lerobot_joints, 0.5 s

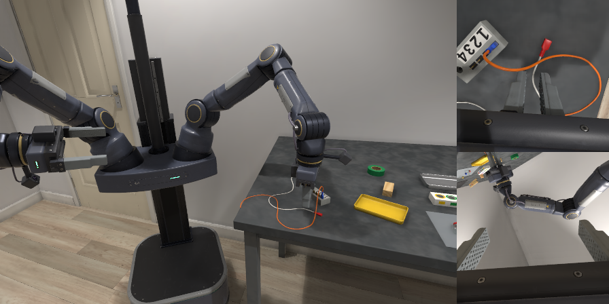R joints 17 36 15 87 49 86 75, 471 -74 268, -21 97 -14, -95 -18 25, 110. L joints 47 42 35 83 133 -62 55, 492 430 31, 0 0 -100, 79 -61 0, 16. Torso joints 468. Camera 1039 102 445, -91 18 -38, 22 97 -6
{"right_j1.pos": 17.1, "right_j2.pos": 36.4, "right_j3.pos": 15.1, "right_j4.pos": 86.9, "right_j5.pos": 49.4, "right_j6.pos": 85.9, "right_j7.pos": 75.0, "right_grip.pos": 100, "left_j1.pos": 46.9, "left_j2.pos": 41.6, "left_j3.pos": 34.5, "left_j4.pos": 82.7, "left_j5.pos": 132.7, "left_j6.pos": -62.2, "left_j7.pos": 54.5, "left_grip.pos": 14, "t1.pos": 467.8}

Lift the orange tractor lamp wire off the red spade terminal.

{"right_j1.pos": 17.1, "right_j2.pos": 36.4, "right_j3.pos": 15.1, "right_j4.pos": 86.9, "right_j5.pos": 49.4, "right_j6.pos": 85.9, "right_j7.pos": 75.0, "right_grip.pos": 100, "left_j1.pos": 47.2, "left_j2.pos": 42.3, "left_j3.pos": 34.7, "left_j4.pos": 83.0, "left_j5.pos": 132.0, "left_j6.pos": -61.8, "left_j7.pos": 52.2, "left_grip.pos": 14, "t1.pos": 467.8}
